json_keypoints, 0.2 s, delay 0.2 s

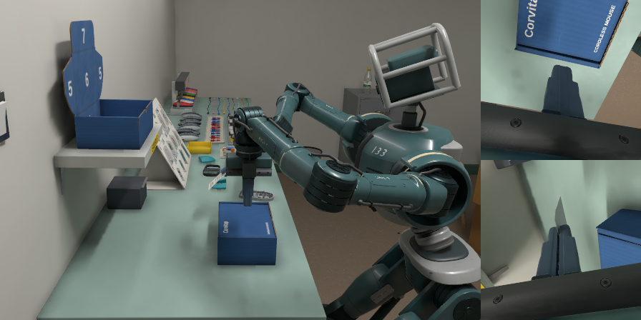R 512 -140 165, 75 0 -66, -66 0 -75, 0. L 460 111 174, -1 0 -100, -100 0 1, 0. Base. Camera 533 1202 627, -5 -95 -30, -100 4 2
{"right": {"points": [421.2, -140.6, 243.6, 518.3, -140.2, 172.4, 505.0, -140.1, 157.1]}, "left": {"points": [460.8, 110.3, 293.9, 450.2, 110.5, 173.9, 470.2, 110.6, 173.8]}, "base": [0.0, 0.0, 0.000]}

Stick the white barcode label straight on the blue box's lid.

{"right": {"points": [371.8, -59.2, 228.4, 475.8, -58.9, 167.7, 464.3, -58.9, 151.3]}, "left": {"points": [474.0, 81.2, 289.5, 463.6, 81.3, 169.5, 483.6, 81.4, 169.5]}, "base": [0.1, 0.0, 0.000]}
